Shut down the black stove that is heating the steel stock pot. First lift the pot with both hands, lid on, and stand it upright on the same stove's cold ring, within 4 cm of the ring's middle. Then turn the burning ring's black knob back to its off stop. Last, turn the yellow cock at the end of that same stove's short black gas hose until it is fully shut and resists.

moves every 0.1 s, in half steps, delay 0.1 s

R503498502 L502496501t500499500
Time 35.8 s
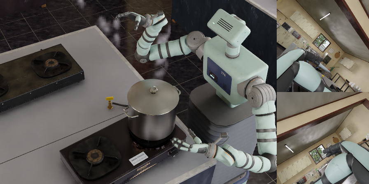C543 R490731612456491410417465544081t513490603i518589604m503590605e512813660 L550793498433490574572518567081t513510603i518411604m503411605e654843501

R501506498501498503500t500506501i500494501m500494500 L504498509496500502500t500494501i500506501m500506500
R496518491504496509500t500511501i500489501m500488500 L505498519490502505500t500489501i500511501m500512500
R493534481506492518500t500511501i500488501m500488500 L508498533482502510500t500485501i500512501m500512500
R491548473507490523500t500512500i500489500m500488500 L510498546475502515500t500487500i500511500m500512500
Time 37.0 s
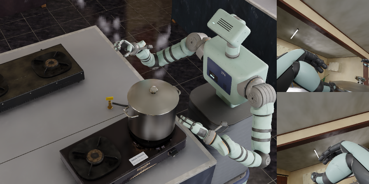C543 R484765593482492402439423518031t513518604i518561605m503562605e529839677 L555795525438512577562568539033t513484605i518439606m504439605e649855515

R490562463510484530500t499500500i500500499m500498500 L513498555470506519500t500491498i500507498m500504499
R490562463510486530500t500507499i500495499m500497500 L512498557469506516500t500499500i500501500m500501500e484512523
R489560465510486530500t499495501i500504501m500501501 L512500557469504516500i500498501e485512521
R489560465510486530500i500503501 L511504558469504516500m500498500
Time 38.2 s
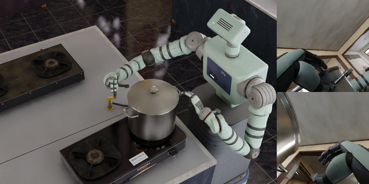C543 R476807569511511401497401488030t512518605i518560605m503561606e518826667 L559807569434539564532592477030t513482605i518439605m504439605e644864535

R500514488504496509500 L504512528490502505500e499504513
R500504496 L503504511
hold
hold
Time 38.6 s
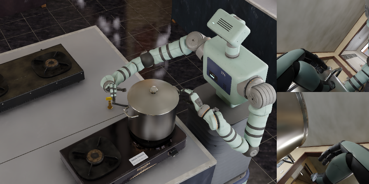C543 R475809567513514402502401487030t512518605i518560605m503561606e517826665 L559809573433540563530591472030t513482605i518439605m504439605e644865538

hold
hold
R504494500
R506492501 L504496500
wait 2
R503496499 L503496499
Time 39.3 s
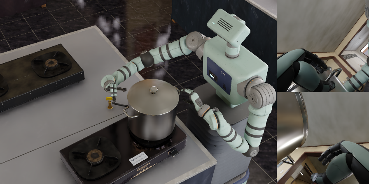C543 R476809568513514402502401487030t512518605i518560605m503561606e517826665 L559809573433540563530591472030t513482605i518439605m504439605e645864537

hold
L502498501
L496500507
L490500513
L485500517498500499500
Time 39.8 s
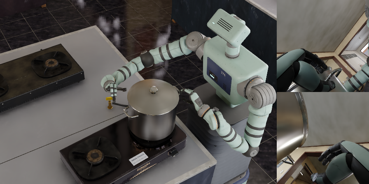C543 R476809567513514402502401487030t512518605i518560605m503561606e517826665 L558809574433540563530591473030t513482605i518439605m504439605e643865538

L485502517e483498497
L486502515e489498491
L488502512e491498492
L495500509e494498494
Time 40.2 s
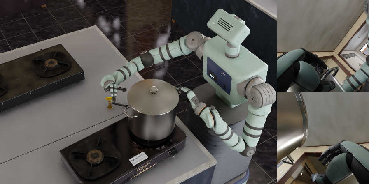C543 R475809568513514402502401487030t512518605i518560605m503561606e517826665 L555810577434541562530591472030t513482605i518439605m504439605e640864538

hold
hold
Lt500497500i500502500m500502500
Lt500494500i500505500m500504500
Lm500504500
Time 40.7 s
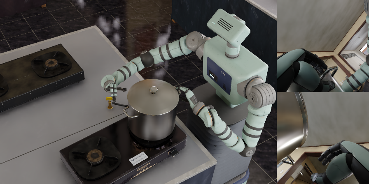C543 R476809568513514402502401487030t512518605i518560605m503561606e517826665 L554810578433541562530591472028t513481605i518440605m504440605e640864537

Lt500495500i500505500m500504500
Lt500496500i500505500m500504500
Lt500496500i500505500m500504500
Lt500496500i500505500m500504500
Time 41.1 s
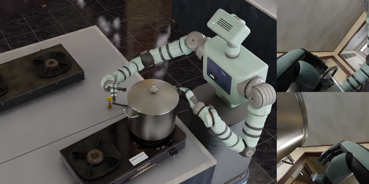C543 R476809568513514402502401487030t512518605i518560605m503561606e517826665 L554810578433541562530591472016t513475605i518446605m504445605e640864537

Lt500495500i500505500m500504500
Li500501500m500504500
Lm500504500
Lt500496499i500504499m500500499
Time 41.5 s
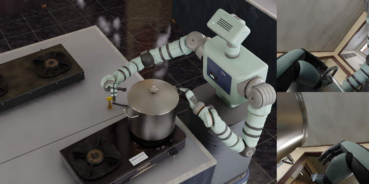C543 R475809568513514402502401487030t512518605i518560605m503561606e517826665 L554810578433541562530591472008t513470605i518449606m504450605e640864537

Lt501491496i500508497m500501499
Lt501487494i499511496m500502498
Lt501490495m500502499
Lt501487494i499512495m500503498
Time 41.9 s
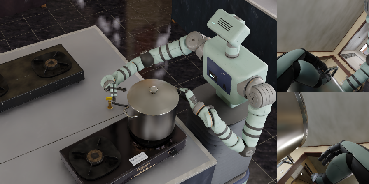C543 R475809568513514402501401487030t512518605i518560605m503561606e517826665 L554811578433541562530591472000t514464602i517453604m504452604e640864537

Lt501486494i500511495m500503499
L507494497t501485493i500511495
L512494484499502502500
L518494466499504502500m500501500
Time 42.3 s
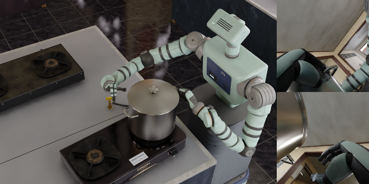C543 R475809568513513402502401487030t512518605i518560605m503561606e517826665 L554811577434541562530591472000t514463602i517455603m504455602e641864536

L518494455500506500500t501487494i500509496
L515496448502508501500t500490496i500507498m500500501
L513496447502508501500t500495498i500503499m500498501e512486461
L512494446500506500500t499498500i499501500m500497502e508486467
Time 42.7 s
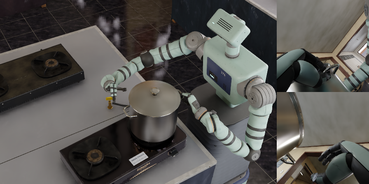C543 R476809567513514402502401487030t512518605i518560605m503561606e517826665 L557811567436541566528591471000t515463602i518456604m504455603e645861526

L506496448498506499500t499500500i499500500m500497501
L503496448500506500500m500497501
L500498446500506500500i500501500m500499500
L497498444500506500500m500501500
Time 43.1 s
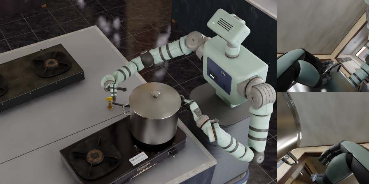C543 R476809568513513402502401487030t512518605i518560605m503561606e517826665 L558810556440541569527591469001t514466603i517455604m504451605e646857519

L495496450500506500500t500499500i500501500m500501500
L494496459500504500500t500499500i500499500
L496496476t500501500i500498500m500500499
L500498493500500500500t500501500i500497500m500498500
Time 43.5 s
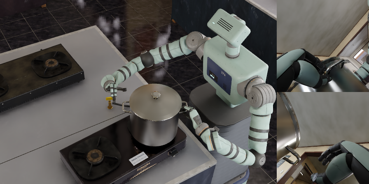C543 R476809567513514402502401486030t512518605i518560605m503561606e517826665 L557810546443541571526591468003t514468604i517455604m504450605e645855515

Lt500502500i500497500m500497500
Lt500506500i500494500m500494500
Lt499509500i500491500m500490500
Lt499509500i500492501m500489500
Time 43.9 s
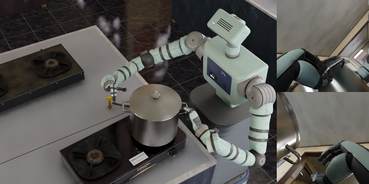C543 R476809567513514402502401487030t512518605i518560605m503561606e517826665 L557810546443541571526591468010t514471604i517450604m504447604e645855515

Li500494501m500490501
R503496499 Lt499504500m499491501
R513498487500498500500 L502496508502498501500t499504500i500496500m499489501
R521500473502496501500 L504496516502494504500m499488501
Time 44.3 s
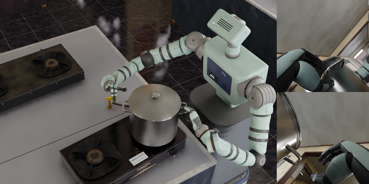C543 R476809567513514402502401486030t512518605i518560605m503561606e517826664 L557810546442541571526591468024t513479604i517443605m504442604e645855516

R528500466502492501500 L506496520504490505500m499489502
R528500466500486500500 L509496524506488506500m499491501
R524500468500484500500 L509498524506488506500m500496501
R521498473500484500500 L509498524504488505500m500498501
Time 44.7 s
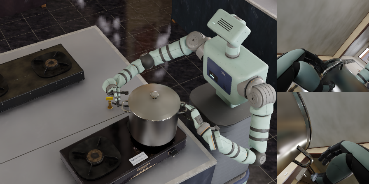C543 R482809559521514403503401486030t512518605i518560605m503561606e517825658 L558810550435536568524593474033t512481604i517440605m503432605e648859523

R519496476500482500500 L510498525504488505500m500501501
R518496478500482500500 L512498523506490506500m500503500
R517496480500484500500 L508496517506492506500m500507499
R515496483502488501500 L507496511503494502500m500507499
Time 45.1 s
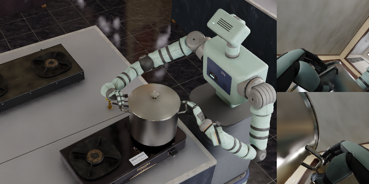C543 R486809554533514407505401487030t512518605i518560605m503561606e515822650 L560810554429530563523595480033t512482604i517440605m503433606e652863532

R511496490 L505496508502496501500
R505498499500498500500
hold
Rt500504500i500497500m500497500 L502498501t500499500i500502500m500502500
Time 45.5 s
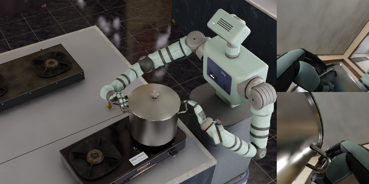C543 R487809552537514408505401487030t512518605i518560605m503561606e515821648 L560810555427529562522596481030t512482604i517440605m503439605e652863534

Rt500506500i500495500m500494500 Lt500497500i500504500m500505500
hold
Rt500505500i500495500m500494500 Lt500497500i500504500m500505500
Rt500504500i500495500m500494500 Lt500497500i500504500m500505500
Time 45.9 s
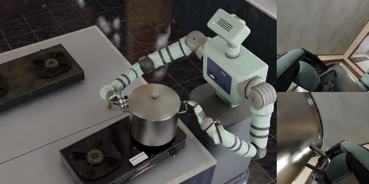C543 R487809552537514408505401487020t512523605i518556605m503556606e515821648 L560810555427529562522596481024t513479604i517443605m503443605e652863534

Rt500504500i500495500m500494500 Lt500497500i500504500m500505500
Rt500504500i500495500m500494500 Lt500497500i500504500m500505500
Rt500505500i500495500m500494500 Lt500497500i500504500m500505500
Rt500505500i500495500m500494500 Lt500497500i500504500m500505500
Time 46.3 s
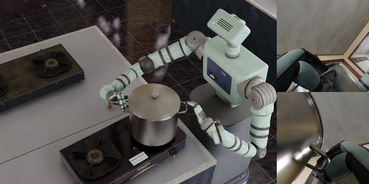C543 R487809552537514408505401487009t513528605i518550605m503549606e515821648 L560810555427529562522596481016t513476604i517448605m503449605e652863534

Rt500505500i500494500m500499499 Lt500497500i500505500m500505500
Rt500505500i500494500 Lt500497500i500505500m500505500
Rt500501499i500497499m500496498 Lt500496500i501500500m500505500
Rt501512495i499493496m500491497 Lm500504500
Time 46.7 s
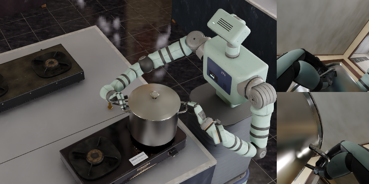C543 R487809552537514408505401487002t513532605i518544606m503549606e515821648 L560810555427529562522596481008t513473604i517451606m503455605e652863533

Rt502520490i499489493m501488495 Lt500496500i500499499
Rt502521490i499489494 Lt500496501
Rm501489495
Rt501515493i499492496m500490495 Lt500496500
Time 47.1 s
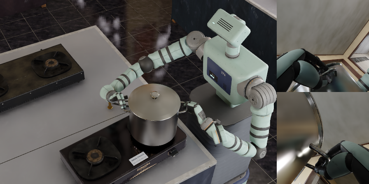C543 R487809552537514408505401487000t514535603i518541603m504547606e515821648 L560810555427529562522596481003t513469605i518449605m503458605e652863533

Rt501516493 Lt500496499
Rt502519491i498489494m500488494 Lt501491497i500505499m501503499
Rt502522489i498488494 Lt502483493i499511496m501506497
Rt502524487i497486492m502487493 Lt501486494i500509496
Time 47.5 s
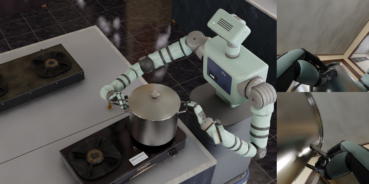C543 R487809552537514408505401487000t514536603i519541603m502546606e515821648 L560810555427529562522596481000t513466604i518450605m504459605e652863534

Rt502525486m503487493 Li500509497
Ri499484491 Lt501484493i500510496m500504498
Lt501482491i499512495m500505497
Lt502479490i499515494m500506497
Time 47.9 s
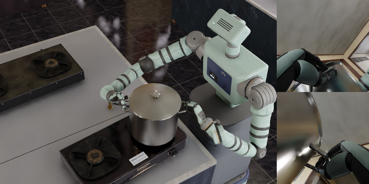C543 R488809552537514408505401487000t514536603i518542604m508546606e515821648 L560810555427529562522596481000t514464604i518451605m504462604e652863534

Lt502477488i499516493
Lt502476486i499518491m501505497
R499494502 L504492500t502476486i498519491
R499482502 L506482501t502476486
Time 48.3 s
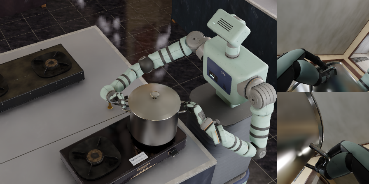C543 R488809552537514408505401487000t514536603i518542604m508546606e515822648 L560810555427529562522596481000t514461602i517452604m504466601e652863534

R499468502t503525486 L505468499t502477487i500519491m500503498
R496458502502504501500t503527485 L502460489
R492458502501510503500m497489494 L496460476497502501500
R482466499499516502500 L485472456497504498500e463480449
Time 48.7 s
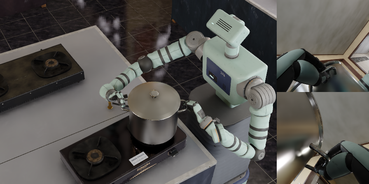C543 R486805551535515407505401486000t514534604i517540603m507544605e514820649 L558805553427530562523596481000t514461603i516454604m504466601e648861527

R473478495500520500500 L474482435497504498500
R469488493500522500500 L466488425497502498500i500516492m500504498
R469490493500524500500t503528484 L462490423497502498500
R471488494499526502500 L461492422498502499500
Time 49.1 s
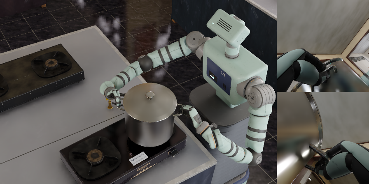C543 R479803549521514403503401486000t514534604i517540603m507544605e515821649 L551804539430533563525594478000t514462603i517455604m504467601e640856517

R474488493499526502500t504528485 L460490424500502500500
R475490494502526501500 L459490426502502501500
R476488493502526501500 L457490425501502503500
R479488492500526500500t504529484 L454490425499502502500
